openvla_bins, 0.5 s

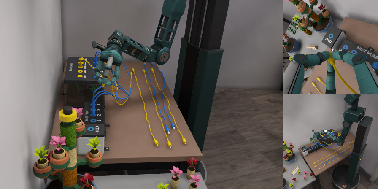R -148 -50 1213, -24 91 -33, -20 29 94, 7, tips 0 -11 150, 10 6 150, -12 7 151. Base. Camera 1529, 8 -89 -45

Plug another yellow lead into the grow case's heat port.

98 67 184 151 192 106 37 128 128 127 128 128 128 128 128 127 128 128 128
